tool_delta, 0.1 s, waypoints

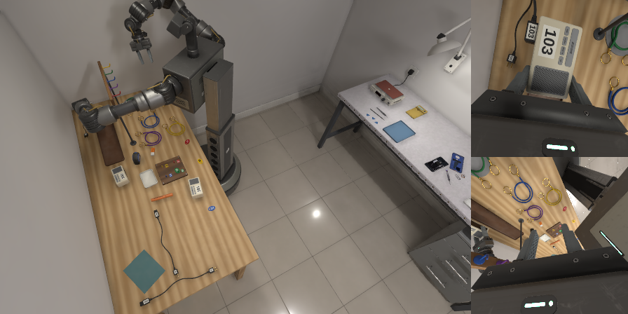R -508 986 1349, 19 93 -30, 98 -16 12, 46. L -889 1313 1150, -22 88 42, 89 0 46, 70. Base. Camera 1450, 3 83 55, 100 -3 0

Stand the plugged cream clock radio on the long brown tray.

R500501500499500499500 L501509535502502503490 B501500500
